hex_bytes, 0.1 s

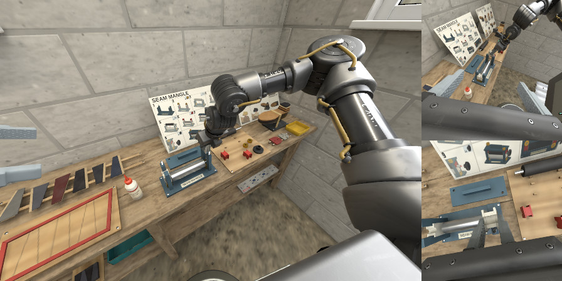R -18 405 443, -23 90 38, 85 -1 53, 25. L -298 159 164, 60 51 62, 71 3 -71, 110. Base. Head -17 40. Camera 1376, 0 65 76, 100 0 0

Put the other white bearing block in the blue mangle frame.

7D87FE84B800800800FFF800800800800800800000800800800800800
